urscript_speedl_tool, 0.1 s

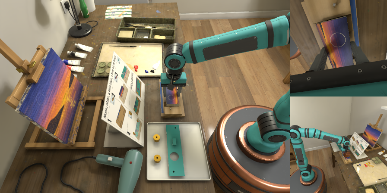R 103 719 588, 0 100 -4, -100 0 0, 57. Base. Camera 763, -3 78 62, 100 4 0

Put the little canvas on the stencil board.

speedl(in_tool([0.001, 0.008, 0.012, 0.23, -0.05, 0.01]), a=5)
rq_move(144)
set_base([0.000, 0.000, 0.00])
